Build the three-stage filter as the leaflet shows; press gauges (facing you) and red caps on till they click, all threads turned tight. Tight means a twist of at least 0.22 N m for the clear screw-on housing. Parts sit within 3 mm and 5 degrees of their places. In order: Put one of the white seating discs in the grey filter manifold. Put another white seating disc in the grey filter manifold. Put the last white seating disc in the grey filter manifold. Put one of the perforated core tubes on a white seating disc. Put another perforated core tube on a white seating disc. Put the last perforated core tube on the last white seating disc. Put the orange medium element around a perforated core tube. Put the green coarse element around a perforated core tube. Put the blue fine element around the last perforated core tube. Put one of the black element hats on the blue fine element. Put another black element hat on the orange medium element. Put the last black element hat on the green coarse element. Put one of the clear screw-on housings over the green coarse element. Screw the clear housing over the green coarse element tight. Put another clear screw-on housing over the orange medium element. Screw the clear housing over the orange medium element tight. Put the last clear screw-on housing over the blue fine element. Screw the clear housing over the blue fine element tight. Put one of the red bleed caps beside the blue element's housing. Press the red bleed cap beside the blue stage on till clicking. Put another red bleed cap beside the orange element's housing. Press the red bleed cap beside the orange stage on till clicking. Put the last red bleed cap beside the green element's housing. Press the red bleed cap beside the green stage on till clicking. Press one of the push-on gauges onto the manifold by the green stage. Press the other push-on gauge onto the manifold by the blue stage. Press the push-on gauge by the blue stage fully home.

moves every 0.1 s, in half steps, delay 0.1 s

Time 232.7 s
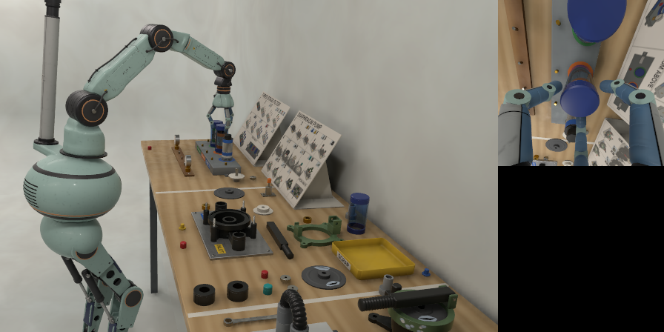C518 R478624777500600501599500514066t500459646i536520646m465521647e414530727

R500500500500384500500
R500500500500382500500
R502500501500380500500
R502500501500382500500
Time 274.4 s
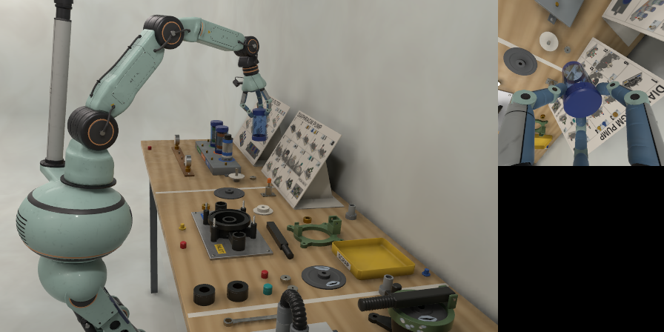C518 R514592713525596509591473533052t500467646i530518646m470517646e435521648

B504534531
B504533529
B503530527
B503527524
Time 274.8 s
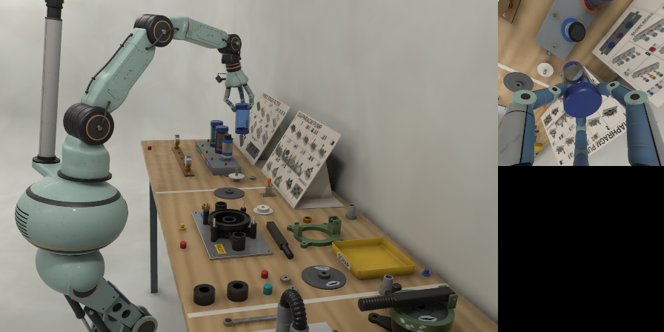C518 R497592737524596511587473541052t500467646i530518646m470517646e424521665

B503522520
B502517515
Ri472486487m528486488 B501511510
B501505504
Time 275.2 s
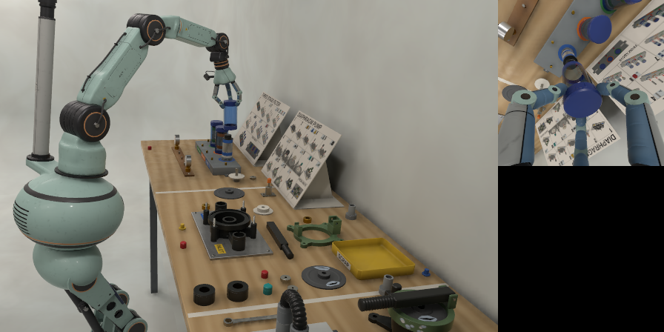C518 R484592751524596512585473546052t500468646i529518646m470518646e414521677

hold
hold
hold
hold
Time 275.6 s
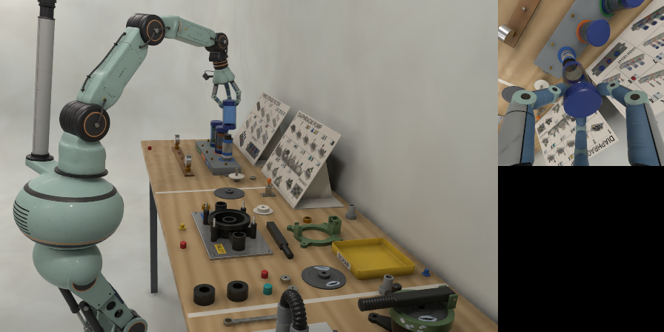C518 R485592751524596513585473546052t500468646i529518646m470518646e414521677

hold
hold
hold
R500486500500512500500
R499478502500524500500
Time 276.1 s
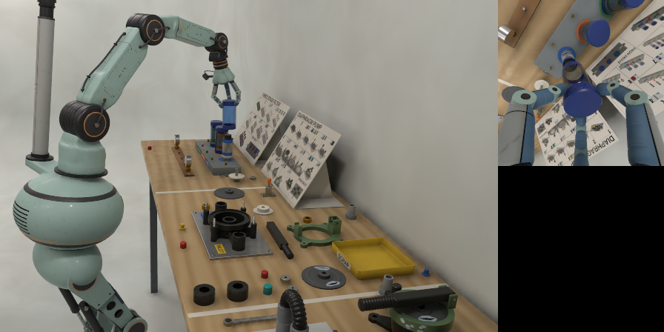C518 R484592751524596512585473545052t500468646i529518646m470518646e414521677

R499498502500530500500
R500526500500528500500
R500534500500516500500
R500526500
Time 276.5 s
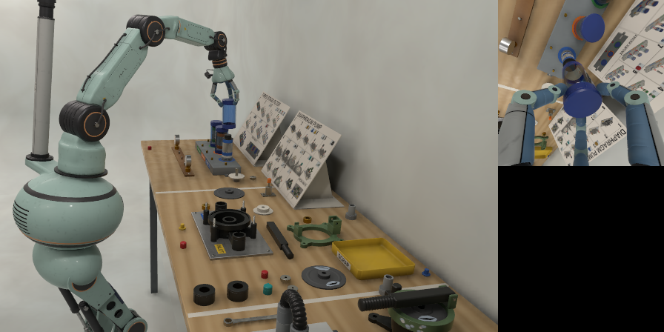C518 R484593751525596508592473527052t500468646i529518646m470518646e415522679

R500516500
R500512500
hold
R500502500
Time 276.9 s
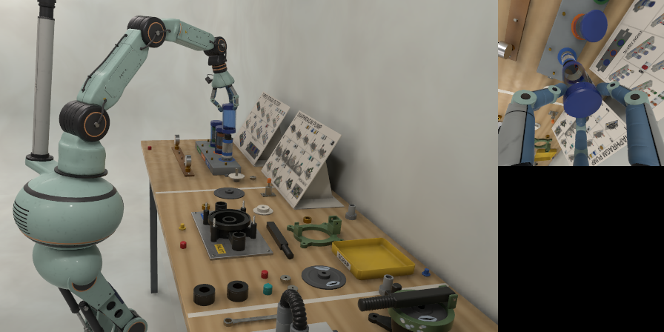C518 R484597751526596507593473527052t500468646i529518646m470518646e415523679

hold
R498500499
Ri472485487m529487488
R500500500
hold
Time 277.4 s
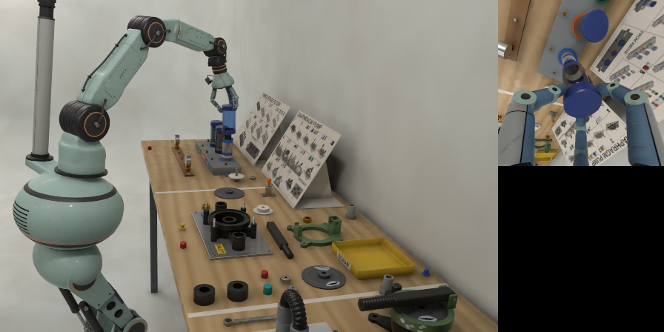C518 R484597751526596508593473527052t500468646i529518646m470518646e415522679

hold
R499508502499500502500
R497518500499500504500
R497522500
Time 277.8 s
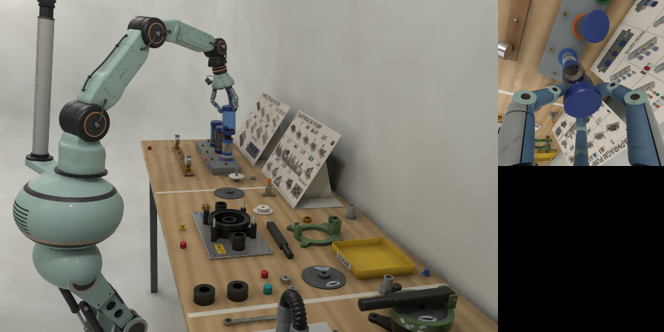C518 R484599751524597507593475527052t500468646i530518646m470518646e415523680

R500522500
R500522500
R500522500
R500516500
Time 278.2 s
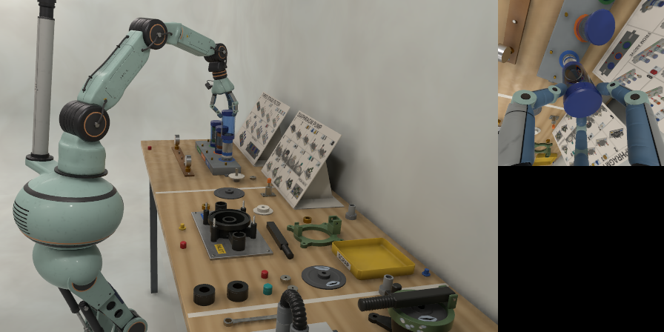C518 R484604751524597507593475527052t500468646i530518646m470518646e416524681

R500510500
R498506499
hold
R500500500
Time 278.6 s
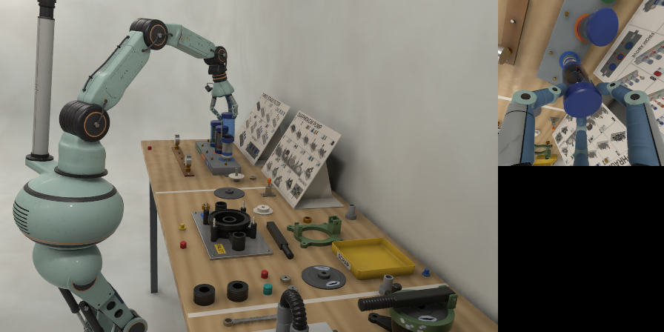C518 R484606751524597507593475527052t500468646i530518646m470518646e416524681

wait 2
R500518500
R500538500
R501550498
R501552498
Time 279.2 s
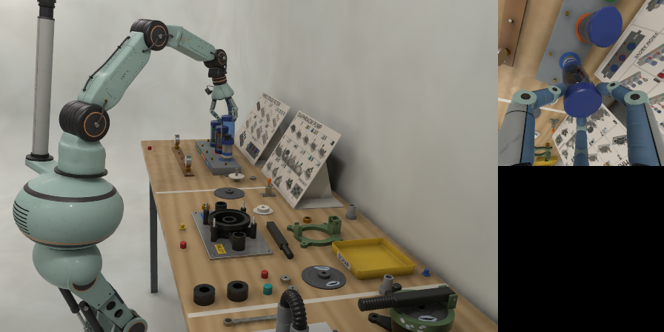C518 R484612751524597507593475527052t500468646i530518646m470518646e417526682

R500554500499500502500
R500550500
R500536500
R498520499
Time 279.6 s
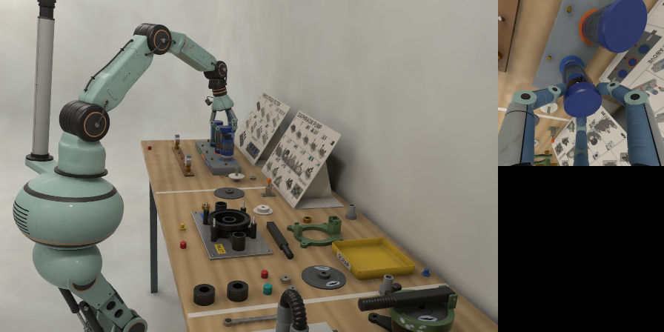C518 R484623751523597506593476527052t500468646i530518646m470518646e419529684

R498510499
hold
R502506501
hold
hold
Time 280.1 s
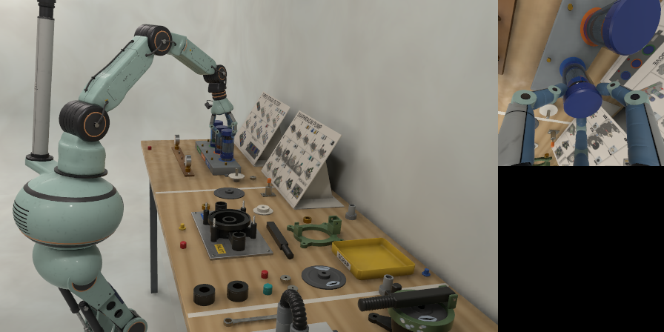C518 R484624751523597507593476527053t500467646i530518646m470518646e419529684

Rt500510497i485493495m515492495
Rt500499500i499500500m501500500
Rt500498500i502501500m498501500
Rt500496500i503502500m497502500
Rt500494500i504502500m496502500
Rt500493500i504502500m496502500
Rt500496500i503501500m498501500
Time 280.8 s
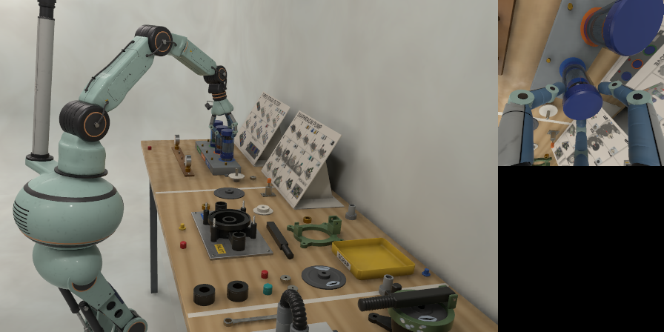C518 R484625751523597507593476527062t500462646i533520646m466520646e420530685

hold
Rm500499500
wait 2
R501500498499458504500
R502500497498416506500
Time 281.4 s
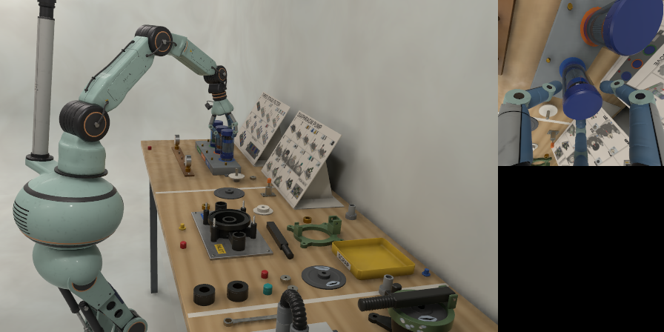C518 R484625751522597507592477531066t500459646i535521646m464520646e420530684

R504498495498400506500
R502500497495398506500
R504500501494398505500
R506500499495396504500
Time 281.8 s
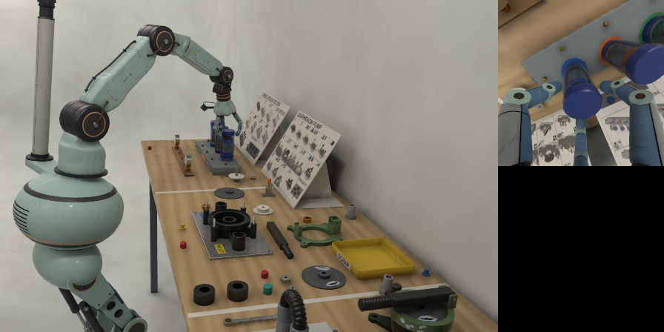C518 R484625750509598516548482586066t500459646i535521646m464520646e424531682

R504500501493396503500
R504500501493400500500
R503500502493398500500
R503500502494398498500
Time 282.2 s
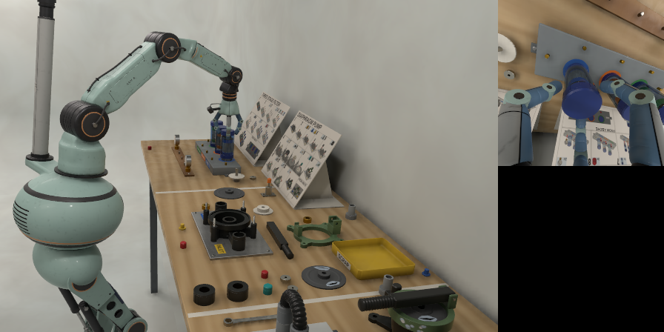C518 R485625750497599513474487596066t500459646i535521646m464520646e429538685

R500500503495398496500
R500500503495400496500
R500500503496400495500
R500500503497398493500
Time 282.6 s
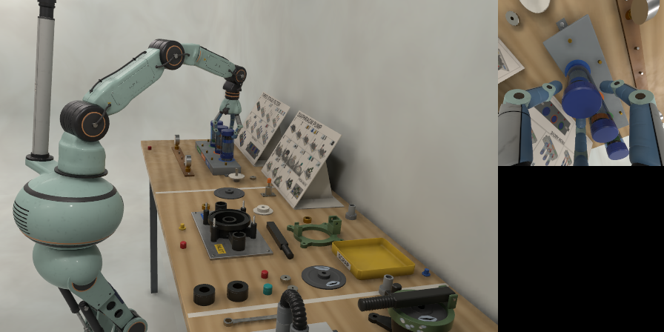C518 R485624751493600504414492551066t500459646i535521646m464520646e430543688

R499498502499398494500
R497498500500400493500
R497500500502400494500
R498500499502406494500
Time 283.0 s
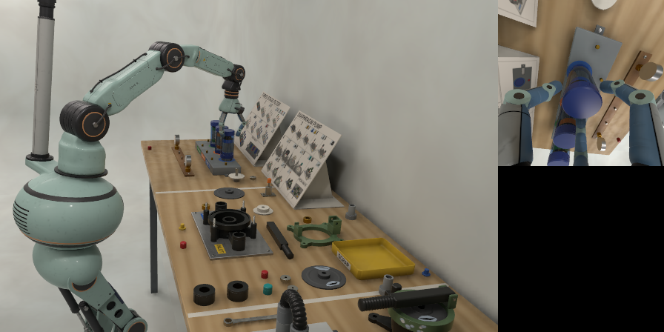C518 R485624751497600500403497477066t500459646i535521646m464520646e429543689

R500500500502440497500
R500498500501478498500
hold
hold
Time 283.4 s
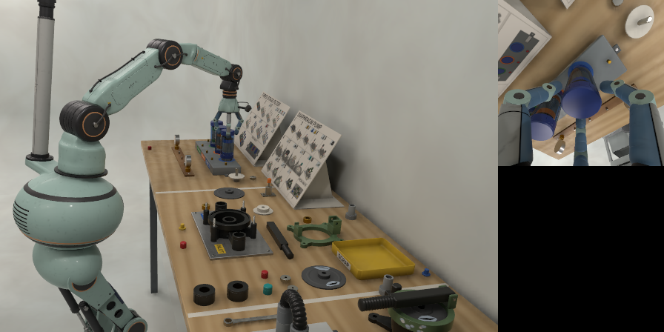C518 R485624751500600500417500444066t500459646i535521646m464520646e428541689

Rt500504500i496498500m504498500
R500500500500502500500
R500500500500506500500t500504500i496498500m504498500
R500500500500510500500t500504500i497498500m504498500
R500500500500518500500t500504500i497498500m504498500
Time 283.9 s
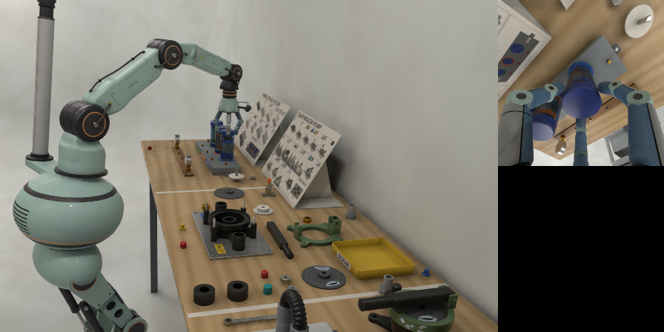C518 R485624751500600500415500447058t500463646i532519646m468518646e428541689

R500500500500532500500t500504500i497498500m504498500
R500500500500566500500i496498499m504497499
R500502500498598499500t500511497i485492495m514490495
R500502500498612499500t500519493i475487489m524484489
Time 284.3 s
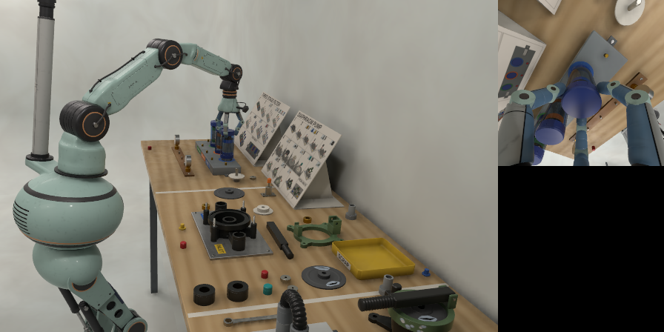C518 R485624751500600500404500472055t500465647i531518646m470518647e428541689

R500500500500616500500t500521492i473485488m526483487
R500500500500616500500t500521492
R500500500498618499500i474486488
R502500501498616499500m525483488
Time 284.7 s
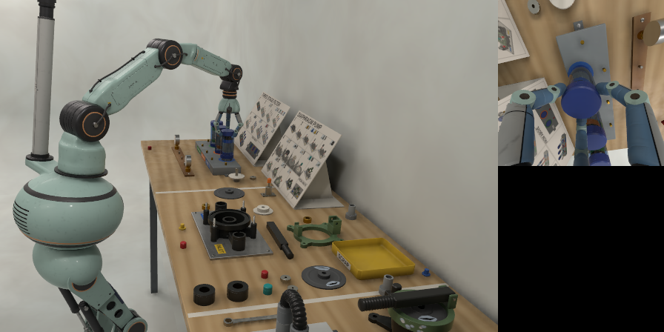C518 R485624751500600500423500563051t500467646i529516646m471518646e428541689

R502500501498616499500
R500500500501616498500
R500500500501616498500
R500500500500616500500i474488489m524483488
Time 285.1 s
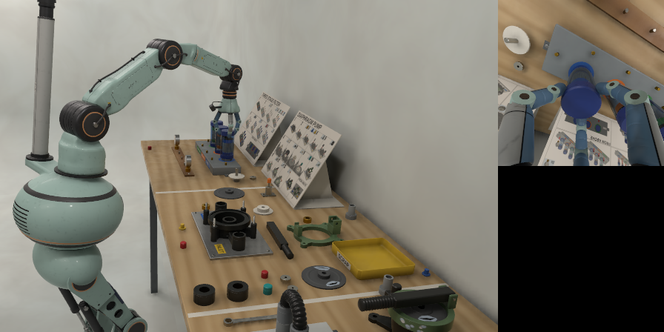C518 R485625751500600500488500599051t500466646i529516646m472517646e428541688

R502500501498616499500
R502500501498616499500
R502500501500618500500
R500500500500616500500
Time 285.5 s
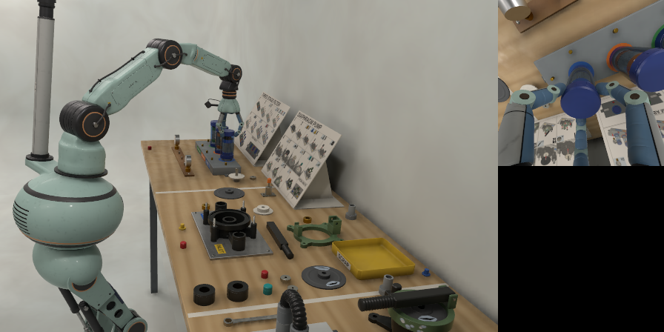C518 R485625751500600500577500564051t500466646i529516646m471517646e428541689

R500500500498614499500
R500500500498614499500
R500500500498616499500
R500500500498618499500
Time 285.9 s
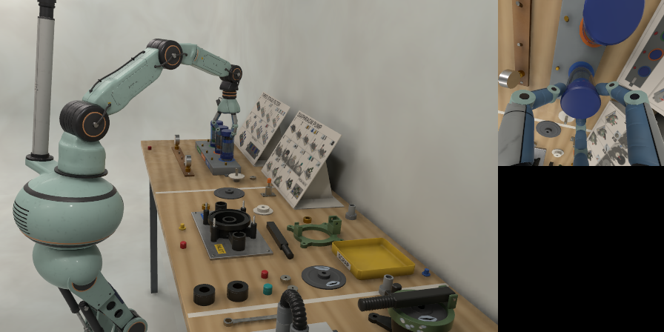C518 R485625751500600500600500494051t500466646i528517646m471517646e428541689

R500500500500616497500
R500500500500614497500
R500500500500616500500
R500500500500616500500
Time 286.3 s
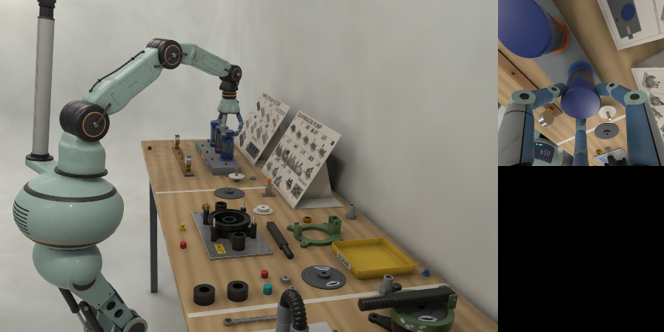C518 R485625751501600500559500419051t500466646i528517646m471517646e428541689

R500500500498616499500
R500500500498616499500
R500500500500610500500
R500500500500566500500
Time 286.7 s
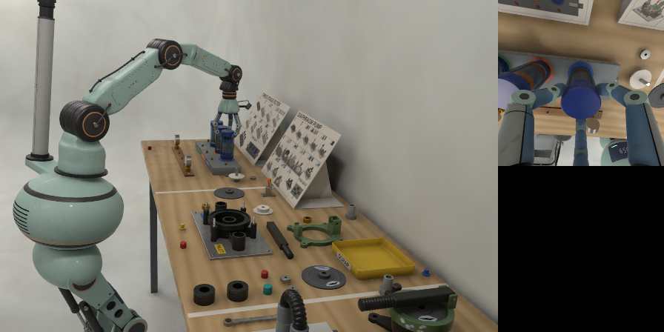C518 R485625751500600500466500406051t500467646i528517646m471517646e428541689

R499500502500524500500
hold
hold
R502500501500498500500t500516495i481490493m519486492
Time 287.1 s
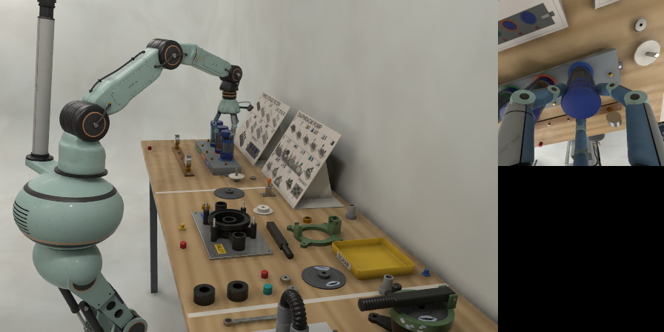C518 R485625751500600500448500415051t500467646i528517646m471517646e428541689

R500500500500496500500t500505498i493496498m507495498
R499500502500494500500t500499500i501500500m499500500
R499500502500486500500t500497500i503501500m498502500
R499500502500446500500t500495500i504502500m497503500
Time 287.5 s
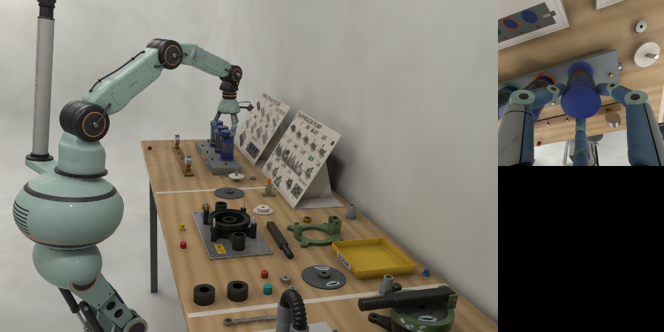C518 R485625751500600500450500414053t500465646i529518646m469517646e428541689

R500500500499404502500
R500500500499384502500t500498500
R502500501502382501500t500499500i502500500m498501500
R500500500502380501500i502500500
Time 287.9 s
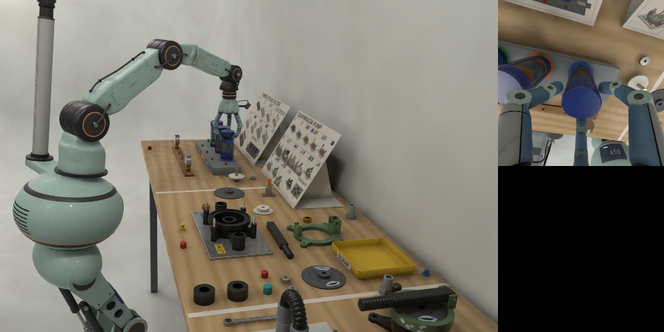C518 R485625751500600499507499400062t500461646i533520646m467520646e428542689

R501500498500382500500t500499500
R500500500500382500500
R500500500500382503500i501501501
R500500500500380503500t500499501
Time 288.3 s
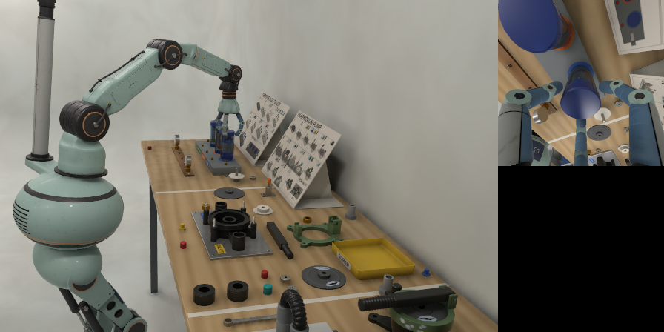C518 R485625751500600500588500453064t500460646i535520646m465520646e428541689

R500500500502382501500
R500500500502384501500
R500500500500382500500
R500500500500382500500
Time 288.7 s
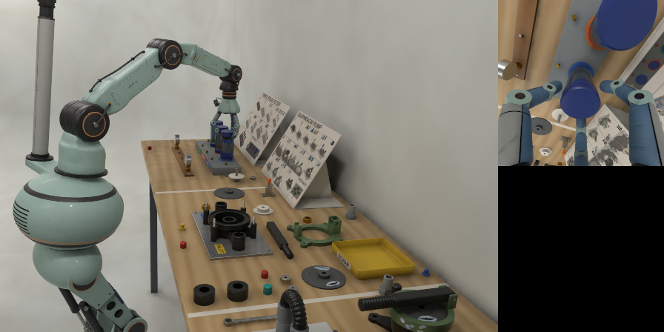C518 R485625751500600500592500539065t500459647i535521647m465520646e428541689

R500500500499380502500
R500500500499380502500
R500500500502382501500
R500500500502382501500
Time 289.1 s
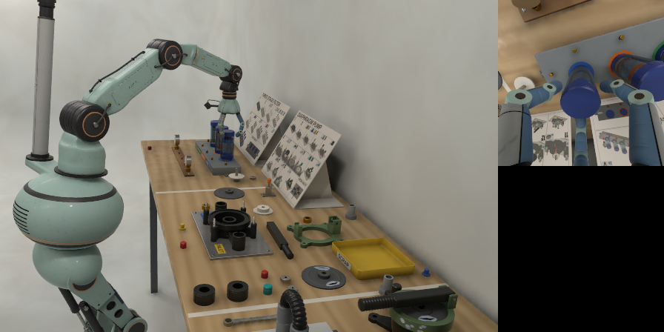C518 R485625751500600500526500597065t500459647i535521647m465520646e428541689

R500500500500384500500
R500500500500382500500
R500500500500380500500
R500500500499382502500
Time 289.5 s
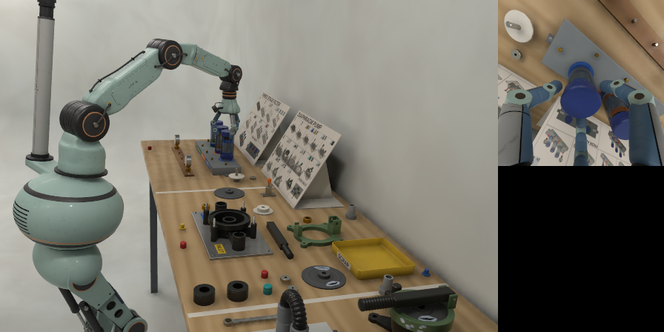C518 R485625751500600500441500581065t500459647i535521647m465520646e428541689

R500500500499384502500
R500500500502382501500
R500500500502380501500
R500500500500380500500
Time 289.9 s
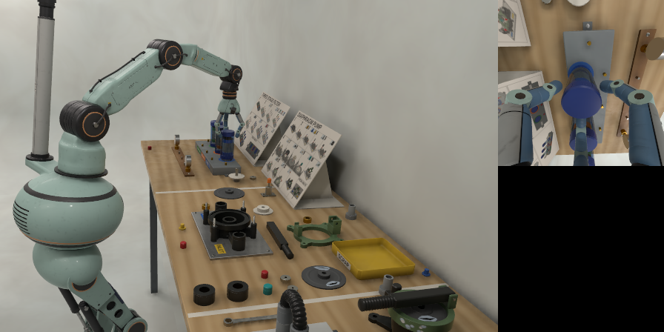C518 R485625751500600500401500517065t500459647i535521647m465520646e428542689

R500500500500390500500
R500500500500432500500
R500500500500476500500
hold
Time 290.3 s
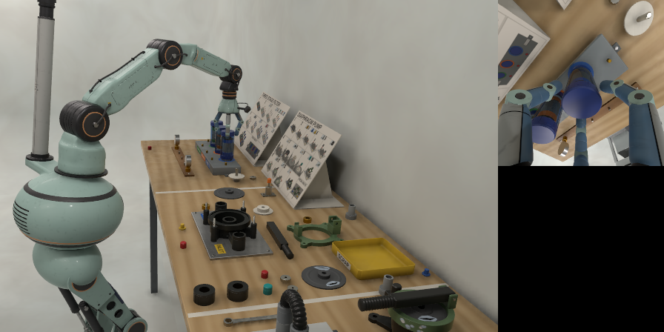C518 R485625751500600500417500445065t500459647i535521647m465520646e428542689

hold
Rt500506500i495497500m504498501
R500500500500502500500
R500500500500504500500t500506500m504497500
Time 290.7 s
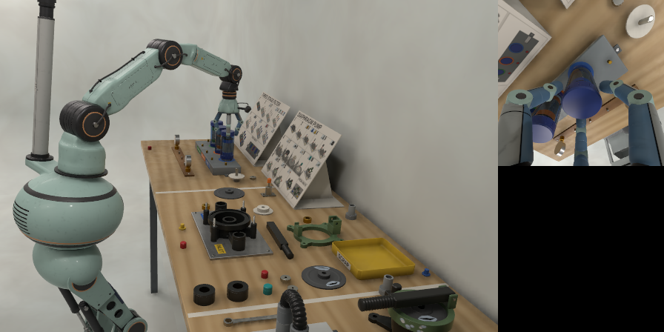C518 R485625751500600500417500445061t500462647i534519647m467520647e428542689

R500500500500508500500t500506500i495497500m505497500
R500500500500518500500t500506500i499500500m505497500
R500500500500534500500t500505498i494497498m505497498
R500500500500568500500t500513495i483491494m515490494
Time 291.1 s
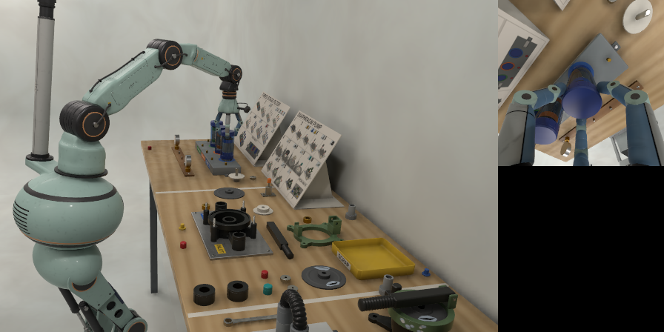C518 R485625751500600500411500454054t500466648i532518647m470518647e428542689

R500502500500600500500t500520492i473485488m525485488
R500500500501612498500t500523491i471484486m527483487
R498500499498616499500
R500500500498616499500i471486487
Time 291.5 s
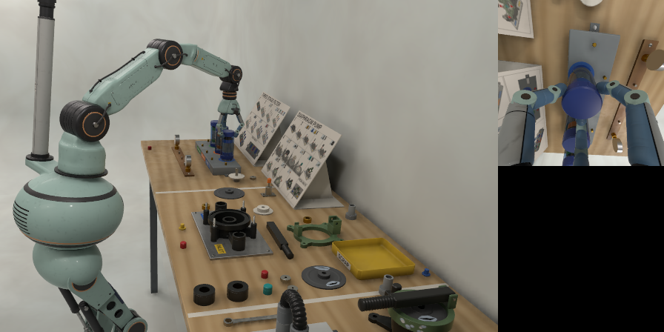C518 R485626751500600500407500536051t500467646i530516646m471517646e428542689

R500498500500616500500
R499498502501616498500
R499500502498616499500
R499500502498616499500
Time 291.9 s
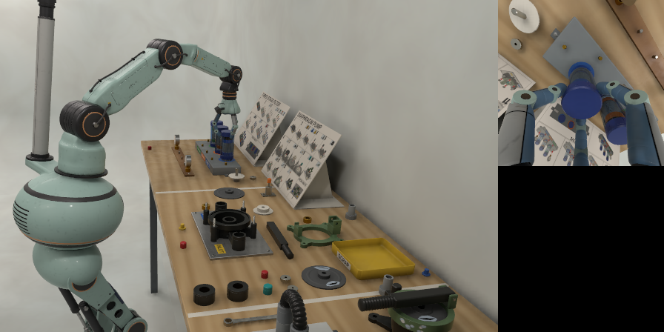C518 R485626751500600500457500590051t500467646i530516646m471517646e428541689

R499498502500616500500
R499498502501618498500
R500500503498616499500
R500500503498616499500
